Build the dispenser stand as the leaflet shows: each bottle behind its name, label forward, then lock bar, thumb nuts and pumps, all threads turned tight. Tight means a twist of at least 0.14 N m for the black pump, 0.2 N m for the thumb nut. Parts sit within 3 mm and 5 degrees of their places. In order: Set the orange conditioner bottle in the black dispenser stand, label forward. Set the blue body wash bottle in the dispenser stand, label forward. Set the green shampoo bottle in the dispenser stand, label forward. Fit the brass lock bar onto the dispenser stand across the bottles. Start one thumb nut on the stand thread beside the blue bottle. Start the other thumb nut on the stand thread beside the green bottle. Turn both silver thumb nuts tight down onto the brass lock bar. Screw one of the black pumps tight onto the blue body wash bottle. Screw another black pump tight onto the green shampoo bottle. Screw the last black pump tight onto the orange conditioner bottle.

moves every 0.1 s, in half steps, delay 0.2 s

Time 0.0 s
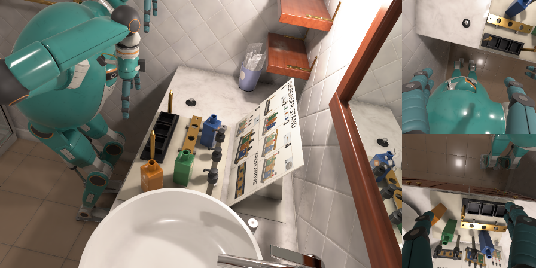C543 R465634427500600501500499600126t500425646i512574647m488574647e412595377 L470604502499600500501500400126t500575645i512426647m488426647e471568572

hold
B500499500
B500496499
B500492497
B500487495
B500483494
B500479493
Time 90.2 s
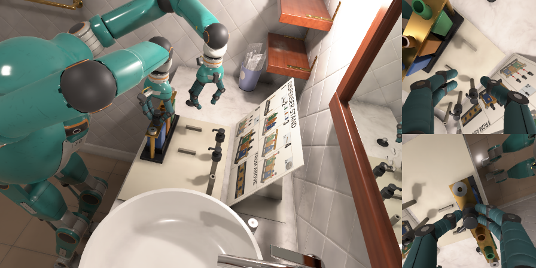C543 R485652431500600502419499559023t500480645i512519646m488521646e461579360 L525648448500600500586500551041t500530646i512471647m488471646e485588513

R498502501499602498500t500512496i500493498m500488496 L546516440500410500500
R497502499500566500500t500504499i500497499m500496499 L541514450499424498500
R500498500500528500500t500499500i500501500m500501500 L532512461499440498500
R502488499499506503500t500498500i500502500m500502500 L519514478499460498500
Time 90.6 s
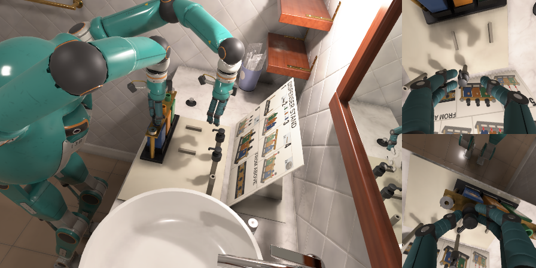C543 R484652431502600501481499598023t500480645i512519646m488521646e457573364 L535651435499600500535500594041t500530646i512471647m488471646e489589495

R502472499498496504500t500497500i500503500m500503500 L508516490499478498500
R501456502497490502500t500497500i500503500m500503500 L503510498499490498500
R499450503498480501500t500497500i500503500
R500468500500444500500t500498500i500503500 L500500500500500500500
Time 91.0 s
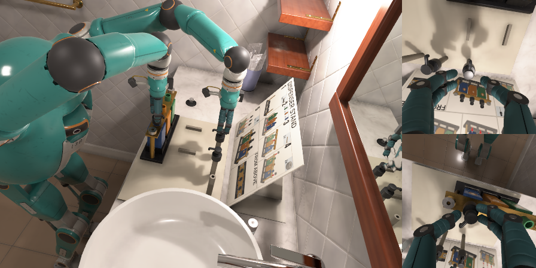C543 R484648431500600500485500599028t500477645i512521646m488523647e456571364 L539654430500600500509500600041t500530646i512471647m488471646e490592487

R502490499500408500500 L500500500
R504500499500394500500t500499500e521528488
R504500502500390500500i500501501
R501500502500388500500
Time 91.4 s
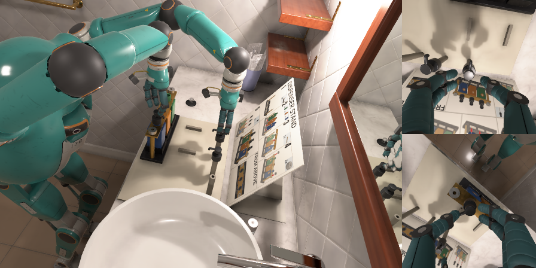C543 R484643431500600500439500579033t500474645i512524646m488525647e456573363 L539655430500600500508500600041t500530646i512471647m488471646e490592487

R501502502500388500500
R503500501500388500500
R501500502500388500500e516526499
R499500503500388500500
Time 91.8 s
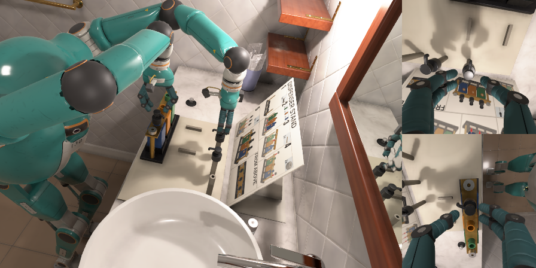C543 R485643431500600500400500508034t500474645i512525647m488525647e461580360 L539655430500600500508500600041t500530646i512471647m488471646e490592487

R498500504500388500500
R499502503500390500500
R499502503500388500500
R498500501500388500500e510520500
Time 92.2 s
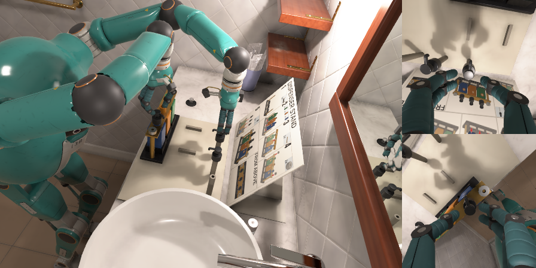C543 R485643432500600500428500431034t500474645i512525647m488525647e465586359 L539654431500600500508500600041t500530646i512471647m488471646e490592487

R498500501500390500500
R497500499500390500500
R497500499500388500500
R497502499500388500500
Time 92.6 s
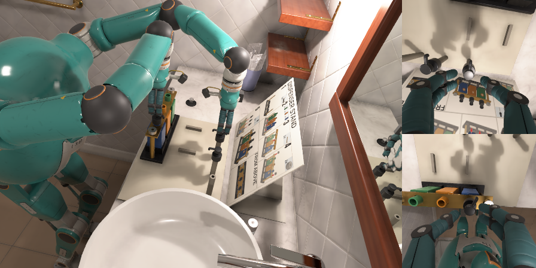C543 R484643432500600500503500400034t500474645i512525647m488525647e468592359 L539654430500600500508500600041t500530646i512471647m488471646e490592487

R497502499500390500500
R497500499500388500500
R499500498500388500500e507518503
R499500498500390500500e501502502
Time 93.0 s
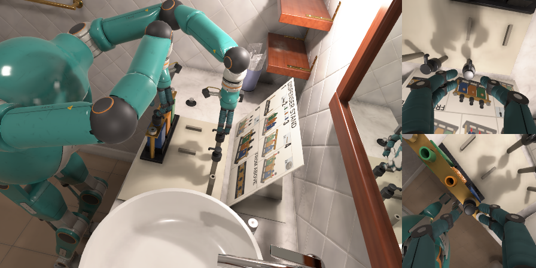C543 R484643432500600500576500435034t500474645i512525647m488525647e470598360 L539654430500600500508500600041t500530646i512471647m488471646e490592487

R499500498500388500500e499498498
R499500498500388500500
R501504497500388500500e498498494
R501522497500392500500
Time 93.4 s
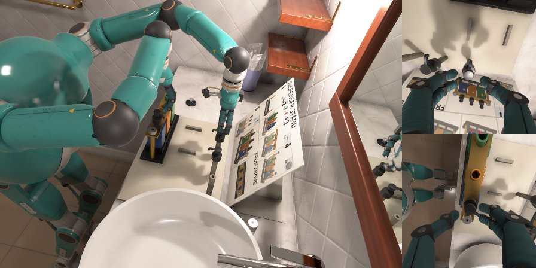C543 R484643432500600500599500514034t500474645i512525647m488525647e471600360 L539655431500600500508500600041t500530646i512471647m488471646e490592487

R501540497500400500500t500504500i500495500m500495500e507528493
R502548499500414500500t500505500i500494500e509536496
R502540499500432500500i500494500m500495500e508532497
R500524500500462500500t500505500i500495500m500495500e504518499
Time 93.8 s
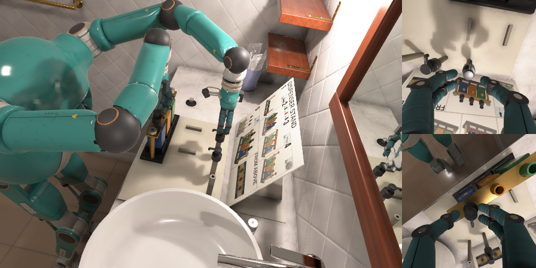C543 R484649431500600500561500579031t500476645i512523647m488523647e472603359 L539654430500600500508500600041t500530646i512471647m488471646e490592487

Rt500505498i500495498m500495498
R500502500500498500500t500506498m500495498
Rt500509498i500493498m500492498
Rt500510497i500493498
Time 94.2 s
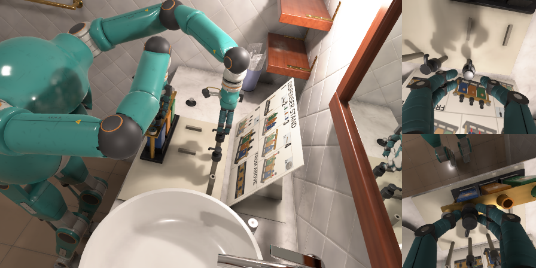C543 R484653431500600500540500592025t500478645i512520647m488520647e473607358 L539655430500600500508500600041t500530646i512471647m488471646e490592487

Rt500510497i500492498m500492498
Rt500510496i500491497m500491497 L498500504
L493500512
Rt500512496i500490497m500489497 L480486535
Rt500513496 L466472560
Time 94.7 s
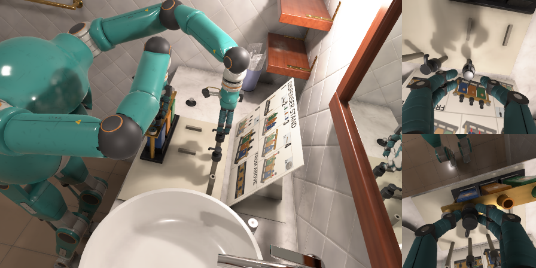C543 R484653431500600500540500592023t500479645i512519647m488520647e473608358 L539655431500600500508500600041t500530646i512471647m488471646e490592488

Rt500514495i500489496m500488496 L456464578
Rt500515495 L450464587
L450464587e459470589
Rt500516494i500487496m500486495 L450464587
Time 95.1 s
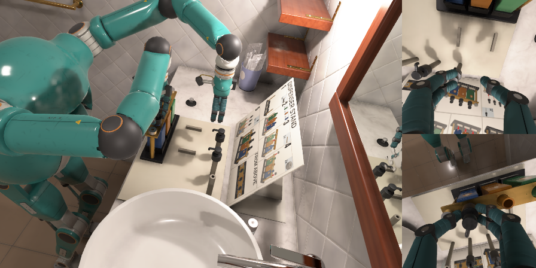C543 R484653431500600500540500592023t500479645i512519646m488520647e473608358 L532649443501600500508500600041t500530646i512471647m488471646e487586502

L451462584
Rt500518493i500486496m500485495 L453466583
L461472570
Rt500517493 L470480555
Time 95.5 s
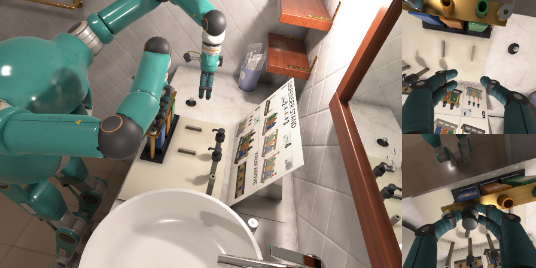C543 R484653431500600500540500592022t500480645i512519646m488520647e473608358 L522641462501600500508500600041t500530646i512471647m488471646e477582522

Ri500487495m500486495 L482492534
L491506516
Rt500516494i500488496 L496508505
Rm500487495
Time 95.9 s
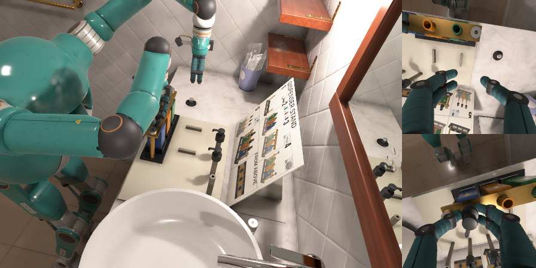C543 R484653431500600500540500592022t500480645i512519647m488520647e473608358 L515637474501600499508500600041t500530646i512471647m488471646e470582534

hold
hold
R500500500500548500500
R498500501500596500500
R499500503500614500500
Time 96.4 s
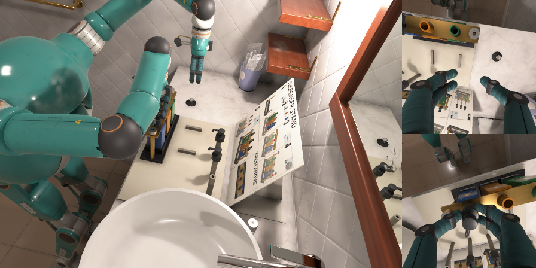C543 R484653431500600500540500592022t500480645i512519647m488520646e473608358 L514638475500600500508500600041t500530646i512471647m488471646e469583534

R499500503500616500500e494476502
R499500503500616500500
R499500503500616500500
R501500502500616500500
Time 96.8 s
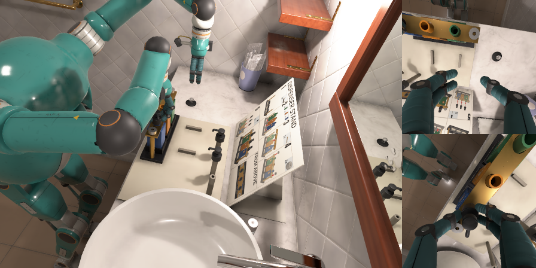C543 R484653432500600500593500537022t500480645i512519647m488520646e472604358 L514638475500600500508500600041t500530646i512471647m488471646e470583534

R501500502500614500500e491472501
R503500501499616498500 L502504496
R503500501499616498500 L507510488
R503500501500616500500 L519514468
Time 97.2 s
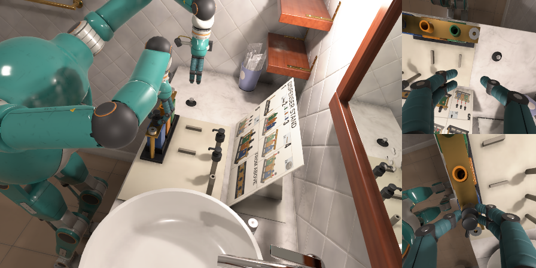C543 R484653432499600500588501453022t500480645i512519647m488520646e470599359 L514638475500600500508500600041t500530646i512471647m488471646e469583534

R503500501500616500500e488472501 L532514444
R502500499500616500500 L543520425501500502500e543494425
R502500499499616498500 L548524414
R502500499499616498500 L548526411
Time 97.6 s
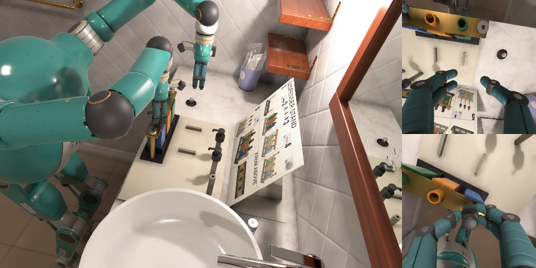C543 R484653433499600500520500402022t500480645i512519647m488520646e468593359 L518640468500600500508500600041t500530646i512471647m488471646e474582528

R502502499500616500500 L550530413
R502500499500614500500e485470503 L550528413
R501500497500616500500 L548528414
R501500497500614500500 L541524429
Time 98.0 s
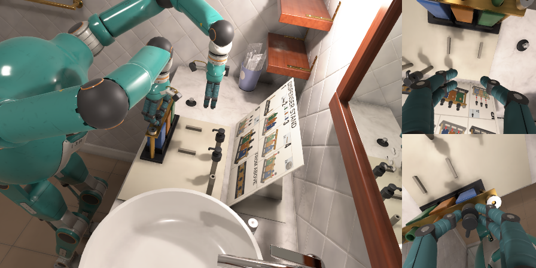C543 R485654432500600500438500421022t500480645i512519647m488520646e466588360 L529646449499600501508499600041t500530646i512471647m488471646e484584508

R499500498500616500500e482468510 L534522443
R499500498500616500500 L521518464
R497500499500616500500 L510518483
R497500499500616500500e477464516 L504512495
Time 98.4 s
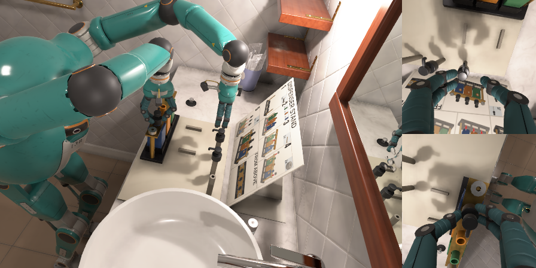C543 R485654432500600500400500496022t500480645i512519647m488520646e462581362 L538652433499600501508499600041t500530646i512471647m488471646e490590489

R497500499500616500500
R497500499500616500500
R497500499500608500500t500512496i500491497m500490497
R499498498500572500500t500504499i500497499m500496499
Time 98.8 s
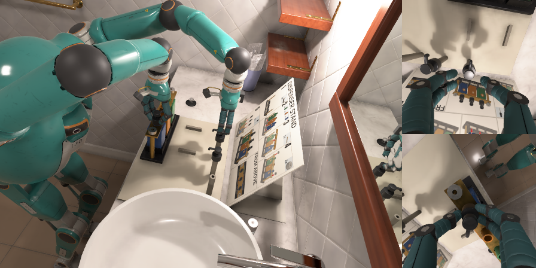C543 R485654431500600500433500574022t500480645i512519647m488520646e457573365 L539655430499600500508500600041t500530646i512471647m488471646e490592486

R500496500t500499500i500501500m500501500
R500484500501484502500t500498500i500502500m500502500
R500468500501450502500t500497500i500503500m500503500
R503454501500424500500t500497500i500504500m500504500
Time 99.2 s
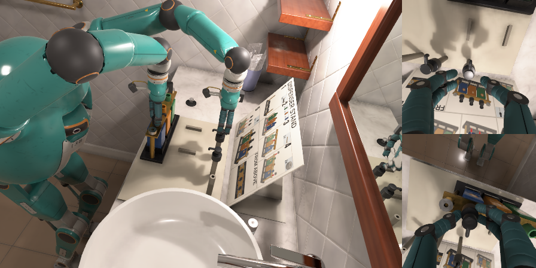C543 R484654431500600500480501598025t500478645i512520647m488521647e454569368 L539654430500600500508500600041t500530646i512471647m488471646e490592486

R503450501500408500500i500505500
R503468501500400500500t500498500e509516482
R503490501500392500500e515524487
R503500501500390500500e521530488
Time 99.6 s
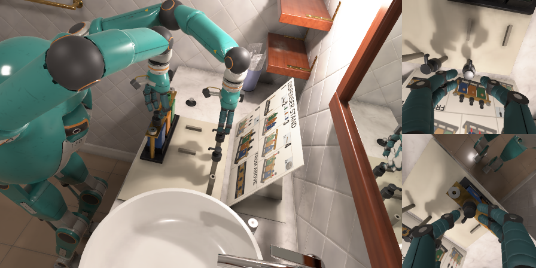C543 R485645431500600500435500576032t500475646i512524647m488525647e456571364 L539654430500600500508500600041t500530646i512471647m488471646e490592487

R501500502500390500500
R501500502500388500500
R499502503500388500500
R499500503500390500500 L500500500
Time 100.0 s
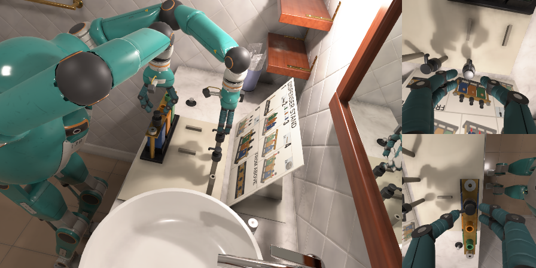C543 R485643432500600500400500503035t500474646i512526647m488526647e460577361 L539654430500600500508500600041t500530646i512471647m488471646e490592487

R499500503500390500500e513522498
R499500503500390500500
R498502501500388500500
R497502502500388500500
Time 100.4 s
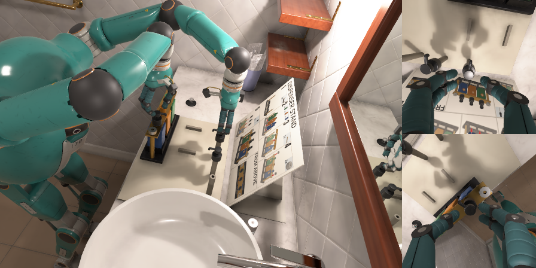C543 R485643432500600500431500428035t500474646i512526647m488526647e464584360 L539654430500600500508500600041t500530646i512471647m488471646e490592487

R498500501500390500500
R498500501500390500500
R497500499500388500500e509520499
R497500499500388500500
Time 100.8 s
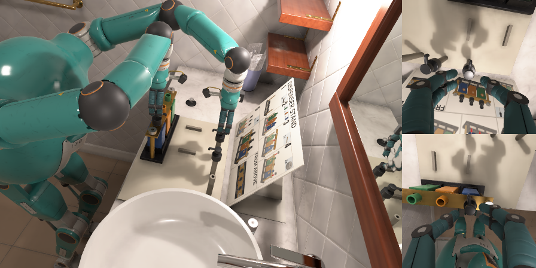C543 R484643432500600500507500400035t500474646i512526647m488526647e467590360 L539654430500600500508500600041t500530646i512471647m488471646e490592487

R497500499500388500500
R499502498500390500500
R499500498500390500500
R498500497500388500500
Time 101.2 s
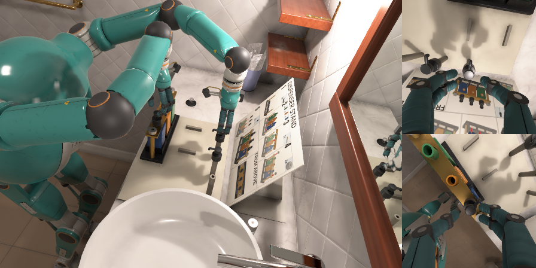C543 R484643432500600500579500439035t500474646i512526647m488526647e469596359 L539654430500600500508500600041t500530646i512471647m488471646e490592487

R498500497500388500500e507518503
R501500497500390500500e498494497
R501500497500390500500
R502500499500388500500e503508501
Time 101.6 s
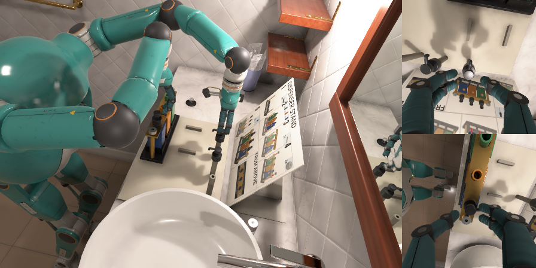C543 R484643432500600500598500518035t500474646i512526647m488526647e471601359 L539654430500600500508500600041t500530646i512471647m488471646e490592487

R502504499500394500500
R502522499500432500500
R500542500500470500500t500504500i500495500m500495500
R500548500500488500500t500505500i500494500m500494500
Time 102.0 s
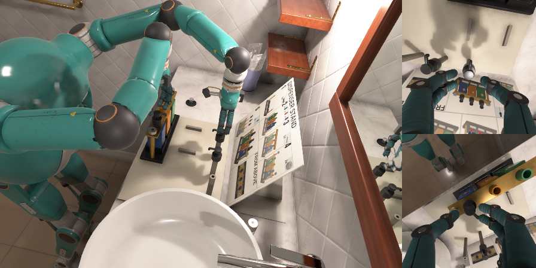C543 R484644431500600500554500584035t500474646i512526647m488526647e472602359 L539654430500600500508500600041t500530646i512471647m488471646e490592487

R500542500500494500500t500505500m500494500
R500524500t500505500i500494500m500494500
Rt500501499i500499499m500498499
Rt500513495i500490496m500489496
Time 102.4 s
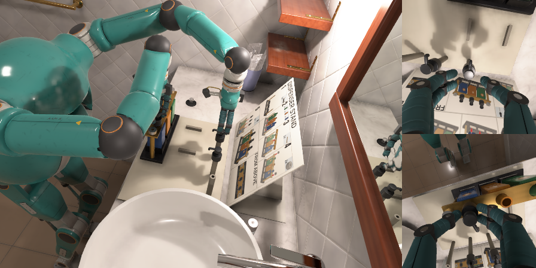C543 R484653431500600500540500592026t500478646i512521647m488521647e473608358 L539654430500600500508500600041t500530646i512471647m488471646e490592487

R499502498498500501500t500524489i500482493m500480492
Rt500532484i500476490m500474489
Rt500530484
Ri500476490 L498500504
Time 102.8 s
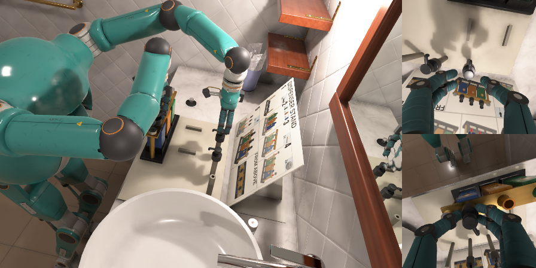C543 R484654431500600500540500592022t500480645i512519646m488520646e473609358 L539654430500600500508500600041t500530646i512471647m488471646e490592487

R500500500500508500500t500529485 L492498513
R501502502500546500500m500474489 L479486536
R499502503500588500500 L467472561
R498502504500606500500 L458464577
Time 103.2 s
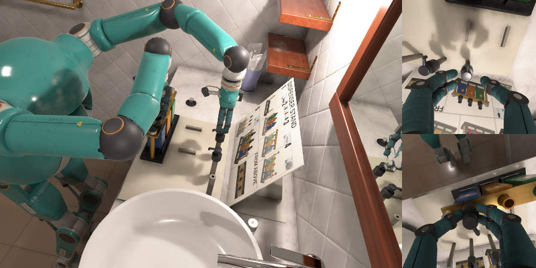C543 R484654431500600500546500589021t500481644i512519646m488520646e473609358 L538654433500600500508500600041t500530646i512471647m488471646e490591488

R499502503500610500500e494476502 L452464586
R499502503500612500500 L450464587
R499502503500610500500 L450464587
R501502502500610500500 L450466587
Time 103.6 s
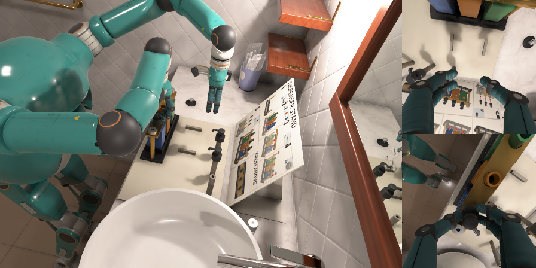C543 R484654432500600500595500530021t500481644i512519646m488520646e472605358 L528646450500600500508500600041t500530646i512471647m488471646e485585507

R501500502499612498500 L453464583e449490581
R501500502499612498500 L461470570e455494565
R503502501500612500500e491474501 L470478555e463498549
R503502501500610500500 L481494532
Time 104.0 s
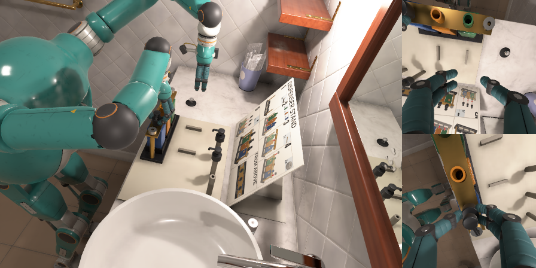C543 R484654432500600499586500449021t500481644i512519646m488520646e471601359 L518639468500600500508500600041t500530646i512471647m488471646e475582526

R503500501500610500500 L491506516
R503502501500610500500 L498508504500500500500
R503502501500610500500e488472501 L500504500
R502500499500610500500 L500500500
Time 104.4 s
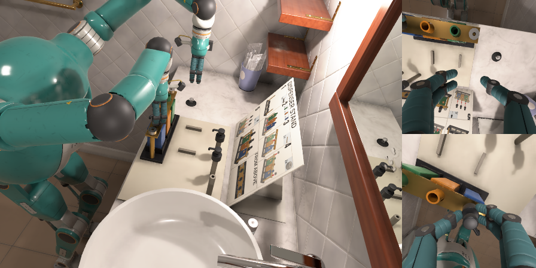C543 R484654432499600500520500402021t500481644i512519646m488520646e469596359 L514638475500600500508500600041t500530646i512471647m488471646e469582534

R503500498499606498500
R502502499499576498500
R502502499500546500500
R502500499500532500500
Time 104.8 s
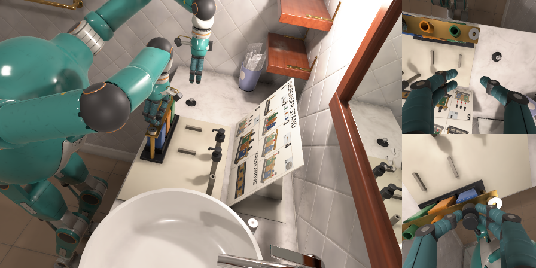C543 R485654432500600500446500416021t500481644i512519646m488520646e467590360 L514638475500600500508500600041t500530646i512471647m488471646e469582534

R502500499500528500500
R500502500500520500500
R500500500500498500500
R500500500500492500500
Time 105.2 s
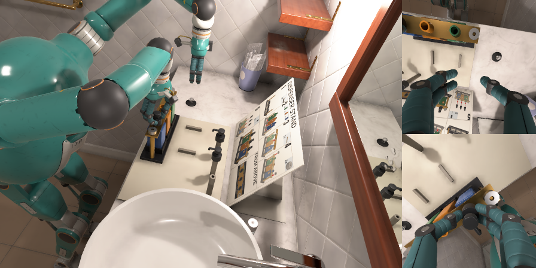C543 R485654432500600500428500431021t500481644i512519646m488520646e466589360 L514638475500600500508500600041t500530646i512471647m488471646e469582534

hold
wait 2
R500500500500498500500t500526488i500479492m500476490 L502504496
R500498500500494500500t500512496i500490497m500489497 L507510488
R500498500500492500500t500499500i500501500m500501500 L519512468
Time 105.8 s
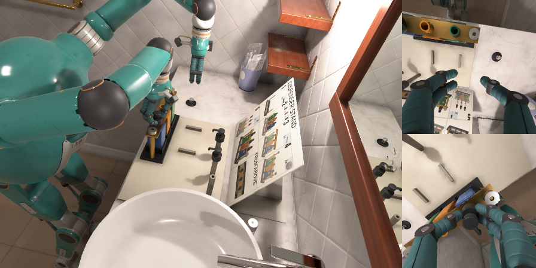C543 R485654432500600500430500429021t500481644i512519646m488520647e466589360 L514638475500600500508500600041t500530646i512471647m488471646e469582534

R500498500500488500500t500498500i500502500m500502500 L532514444
R502496499500474500500t500498500i500503500m500503500 L543522425
R502490499500464500500t500497500i500503500m500503500 L548526414
R500474500500474500500 L550530413
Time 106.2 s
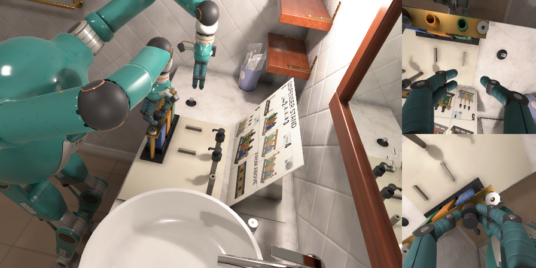C543 R485654432500600500435500424026t500478645i512521646m488522647e467589360 L518640468500600500508500600041t500530646i512471647m488471646e474582528

R500458500500490500500t500497500i500503500m500503500 L550530413
R498450501t500495500i500505500m500505500 L550528413
R498454497500502500500 L547526417
R491464487500508500500t500496500 L542524427
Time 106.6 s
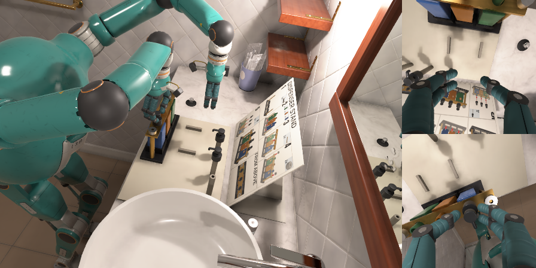C543 R485648432500600500450500413032t500475645i512524647m488525647e466589359 L529647449499600500508500600041t500530646i512471647m488471646e484584508

R481472472500514500500i500502500 L533522441
R466478453500520500500 L520520465
R457480440500526500500e464474440 L509518482
R460482445500524500500
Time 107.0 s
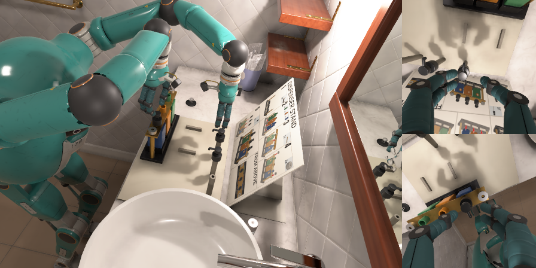C543 R483640429500600500445500416041t500471645i512528647m488529647e463585357 L538652433499600500508500600041t500530646i512471647m488471646e490590490

R468490457500518500500 L500504500
R480502475499512503500
R492508488 L501500502
R499508496498502501500
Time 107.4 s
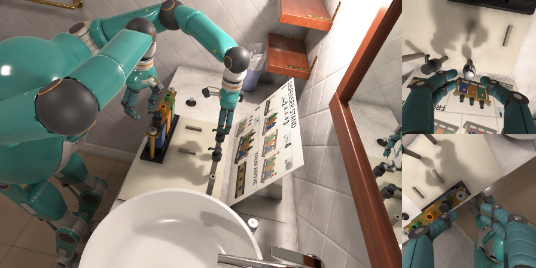C543 R474637418501600500432501427042t500470645i512529647m488529647e456580345 L539654430500600500508500600041t500530646i512471647m488471646e490592487

hold
hold
hold
L501516502
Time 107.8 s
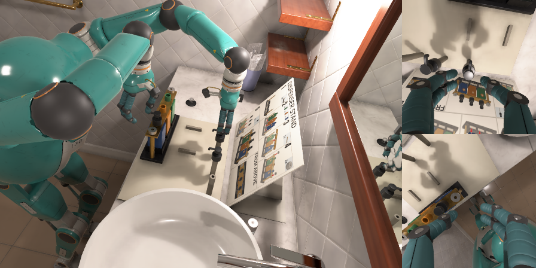C543 R473638416500600500430500429042t500470645i512529647m488529647e455581343 L539654431500600500508500600041t500530646i512471647m488471646e490592487

L499532503
L499542503
L501540502t500495500i500504500m500504500
L500536500t500488500i500512500m500512500
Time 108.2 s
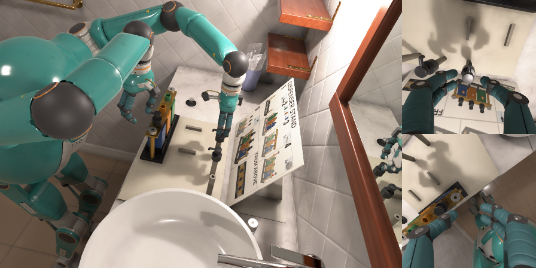C543 R473638416500600500430500429042t500470645i512529647m488529647e455581343 L539659431500600500508500600041t500530646i512471647m488471646e491593488

L499528498t500488500i500512500
L500516500t500494500i500511500m500511500
Lt500498499i500501499m500501499
Lt500486494i500509496m500509496
